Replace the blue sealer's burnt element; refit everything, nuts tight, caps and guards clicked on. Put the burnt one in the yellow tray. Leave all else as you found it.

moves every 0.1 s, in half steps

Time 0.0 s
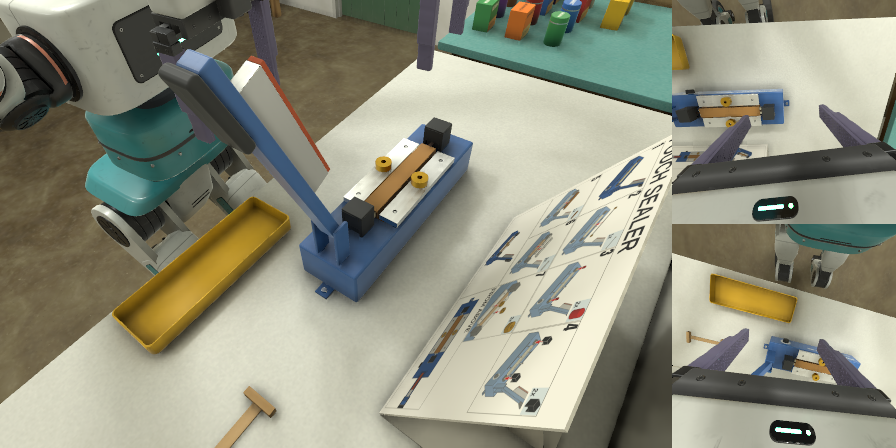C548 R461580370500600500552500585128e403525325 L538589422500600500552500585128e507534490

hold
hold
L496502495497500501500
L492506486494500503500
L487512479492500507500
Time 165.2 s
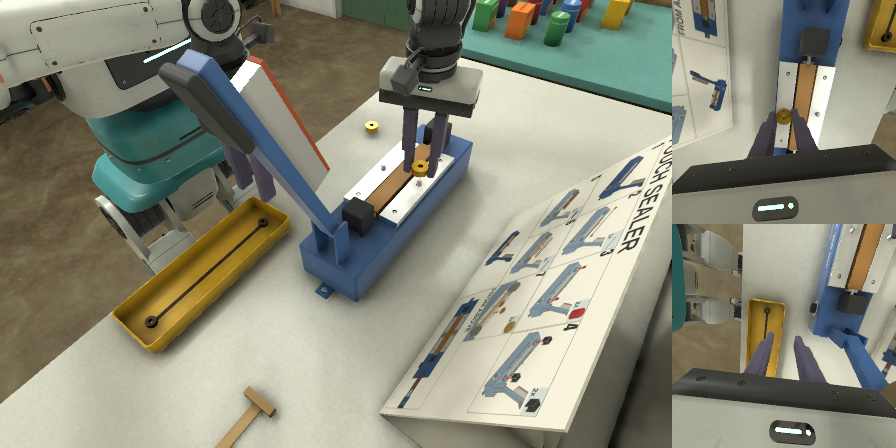C548 R462610362500600500579500439038e399537322 L526617377500600500408500540027e515537450

hold
hold
L502506501
L502512504
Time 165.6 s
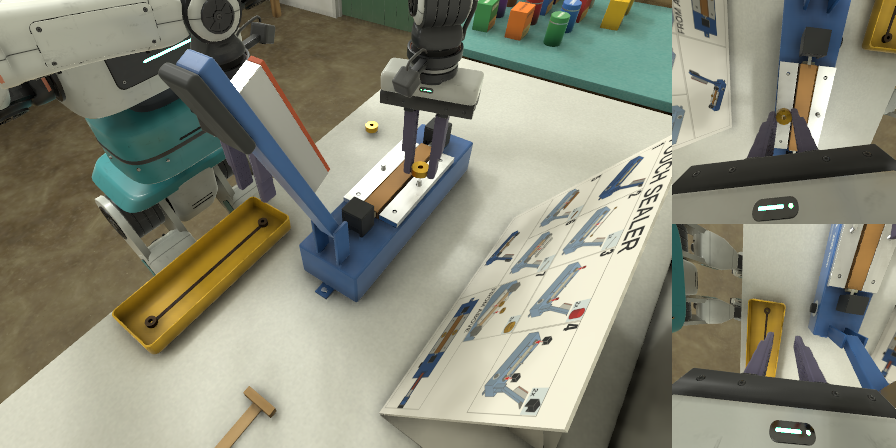C548 R462610362500600500579500438038e399537322 L526618377499600500408499540027e515537450

L501518503
L500518500
L500516500
L500514500499508497500
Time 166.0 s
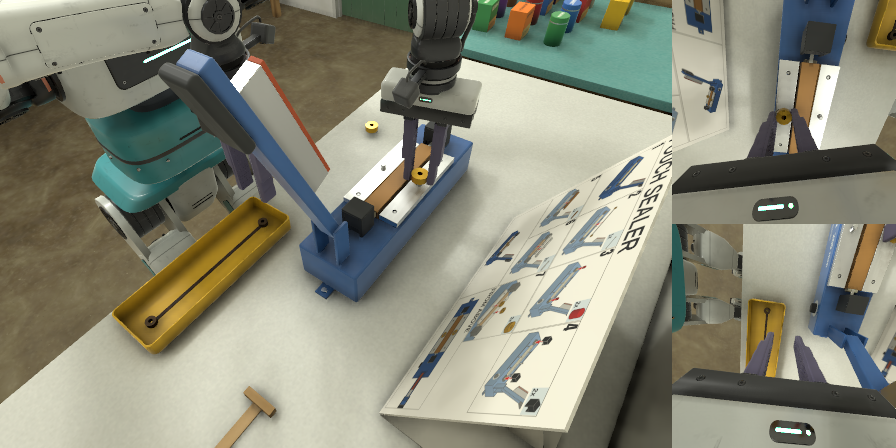C548 R462610362500600500579500438038e399537322 L526621377499600500408499540027e516539450

L500508500499546497500
L500502500500588500500e508514502
L500502500500606500500
L500502500500608500500
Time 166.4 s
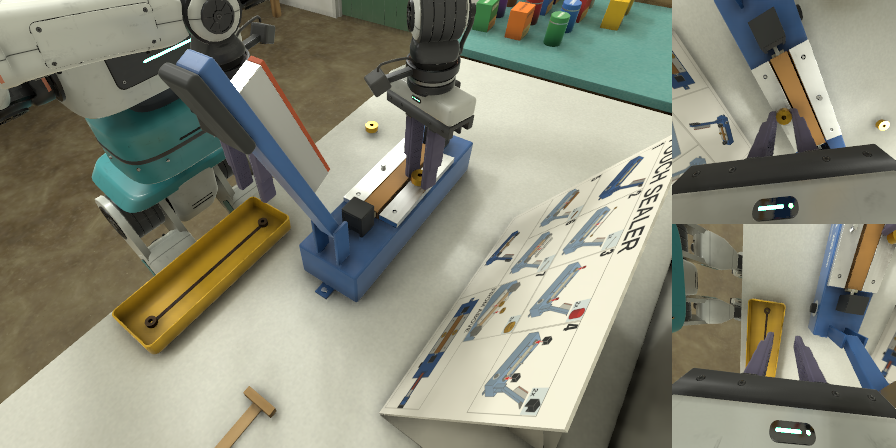C548 R462610362500600500579500438038e399537322 L526622377500600500452500588027e517542451

L500502500500610500500e508516502
L500502500500610500500
L499502502500610500500
L499502502500610500500e506514501
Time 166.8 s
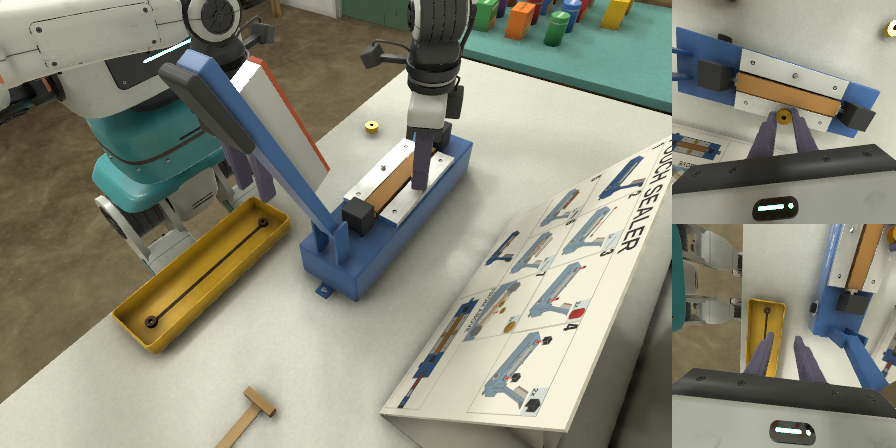C548 R462610362500600500579500438038e399537322 L526622377500600500523500597027e519546452

L499502502500608500500
L499502502500608500500
L499502502500610500500e504512500
L499502502500610500500
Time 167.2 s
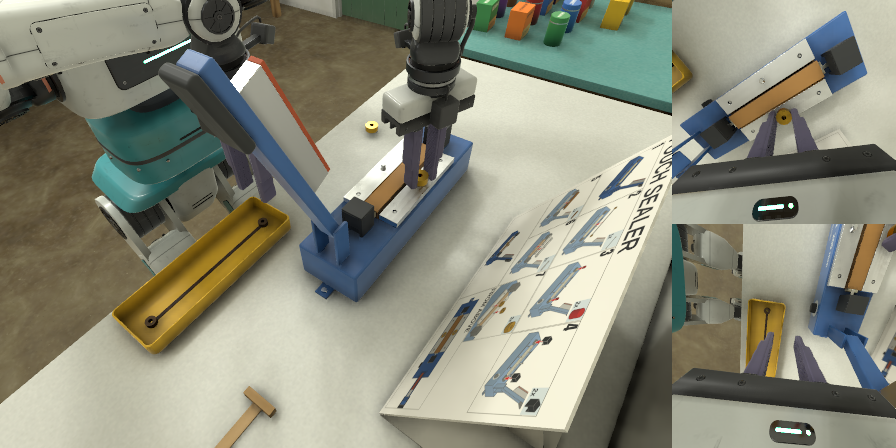C548 R462610362500600500579500438038e399537322 L526622377500600500592500539027e520549452

L501502503500610500500
L501502503500610500500e504510500
L501502503500608500500
L501502503500608500500
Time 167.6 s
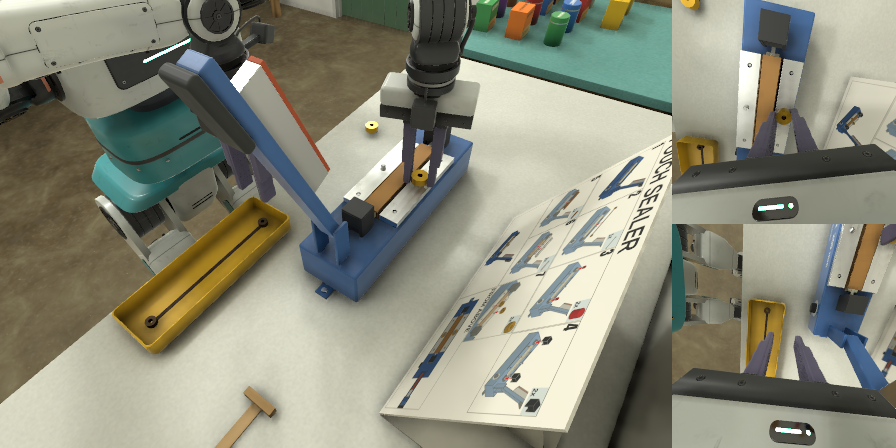C548 R462610362500600500579500438038e399537322 L526622377500600500591500458027e521552452

L501502503500610500500e503510502
L501502503500610500500
L502502504501610498500
L502502504500610500500e502508504
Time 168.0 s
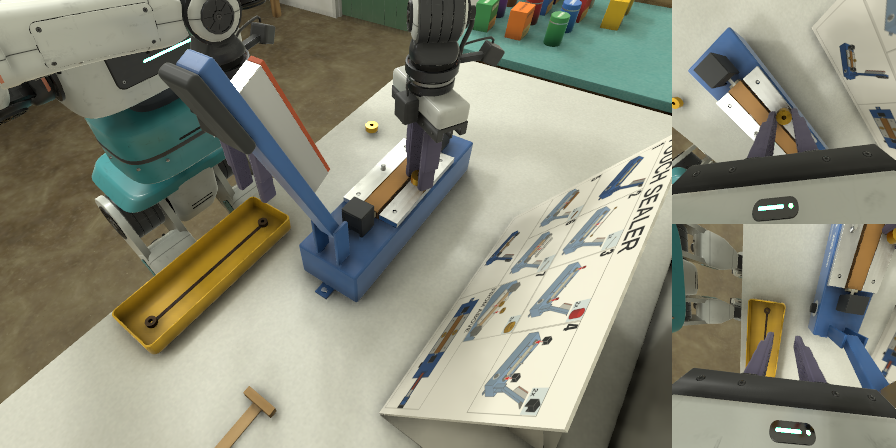C548 R462610362500600500579500438038e399537322 L526623377500600500528500404027e522554452

L503502502500608500500
L503502502501608498500
L502502501500610500500e502506501
L502502501500602500500
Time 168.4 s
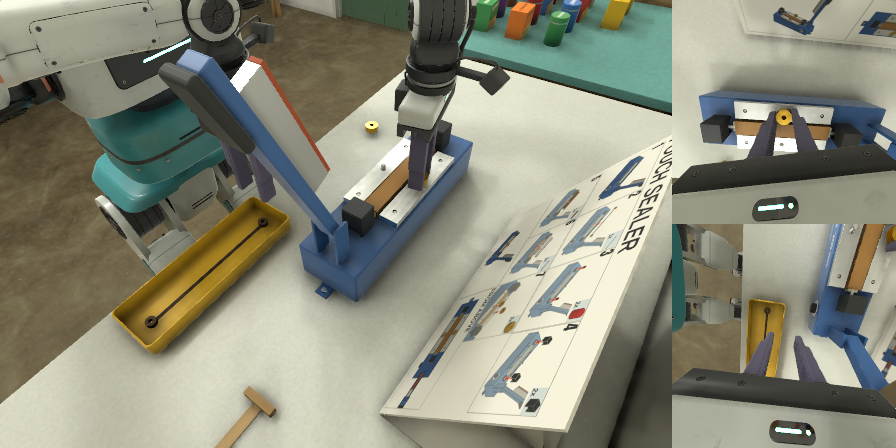C548 R462610362500600500579500439038e399537322 L526623377500600500449500414027e522556452

L502498501500562500500
L502496501500522500500
hold
hold
L503496499498498499511
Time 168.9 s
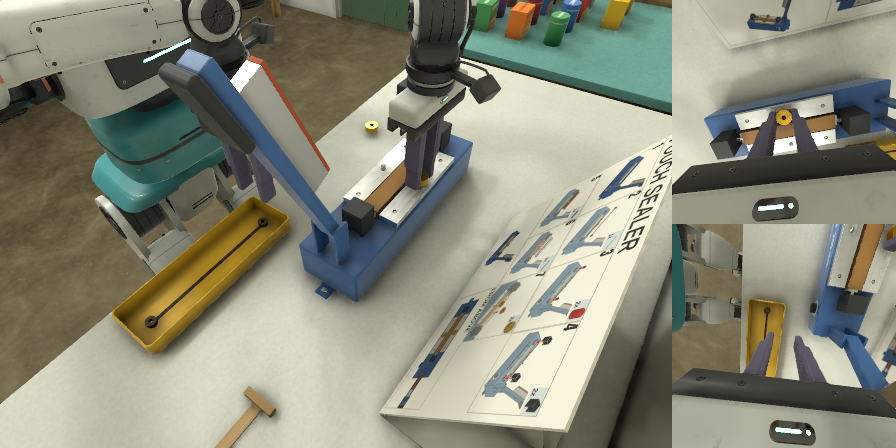C548 R462610362500600500579500438038e399537322 L526623377500600500433500425027e523557452

hold
hold
L500496500500500500500
L500500500
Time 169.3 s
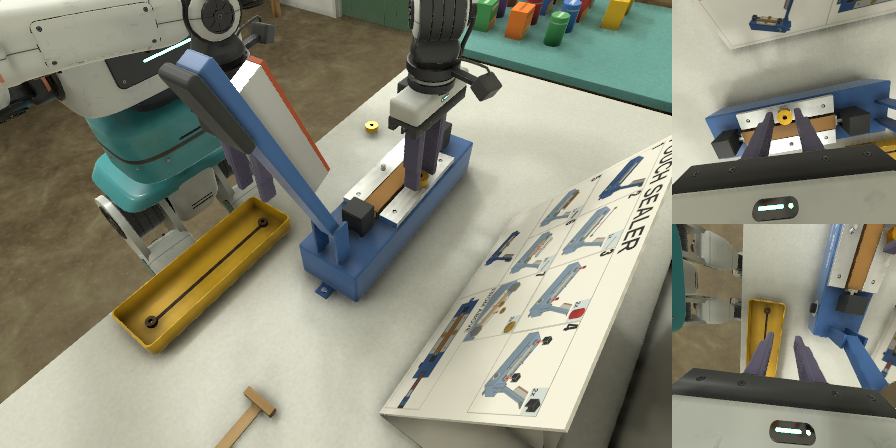C548 R462610362500600500579500439038e399537322 L526622377500600500434500425038e523557453

L504504505
L506508510
L496508516
L486504524
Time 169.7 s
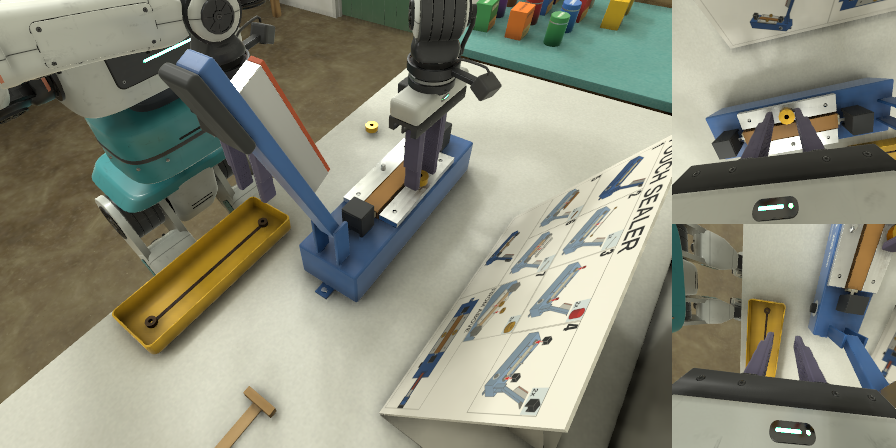C548 R462610362500600500579500438038e399537322 L526623379500600499433499425039e523557454

L489502531
L499502534
L514502533
L525500528e503494520
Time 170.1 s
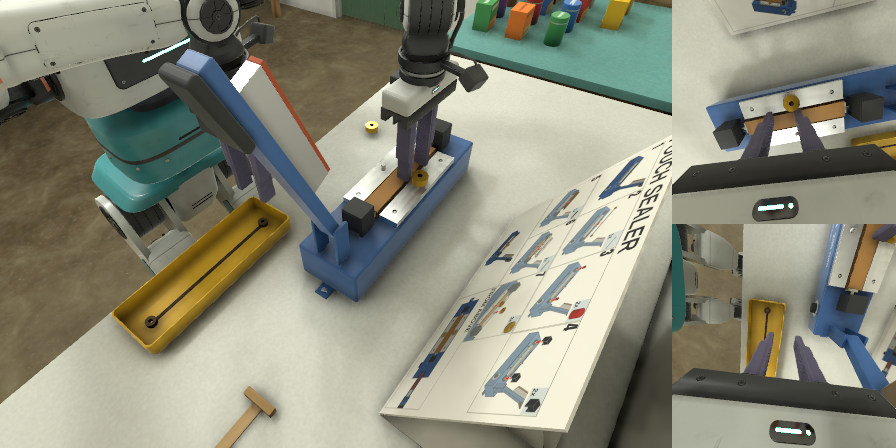C548 R461610362500600500579500438038e399537322 L524623385500600500433499426039e525558461

L531500515
L532500504
L535500490
L532500479
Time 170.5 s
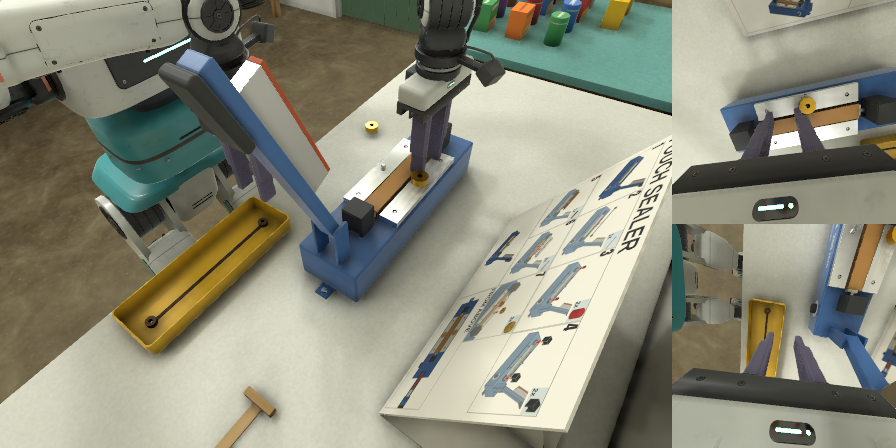C548 R462610363500600500579500439038e399537322 L531623387499600500433500425038e525557462

L525500473
L521500475
L512500470
L503500467
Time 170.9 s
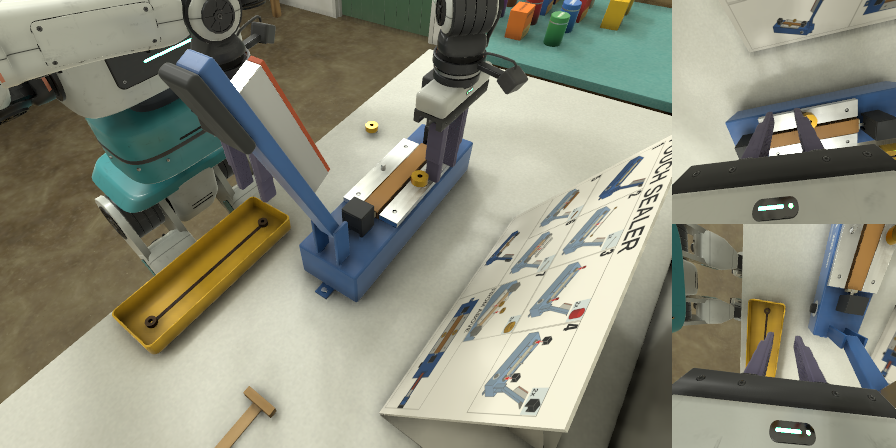C548 R462610363500600500579500439038e399537322 L536623382500600501434500425038e524558456

L487500465
L476498470
L469498482
L464498494
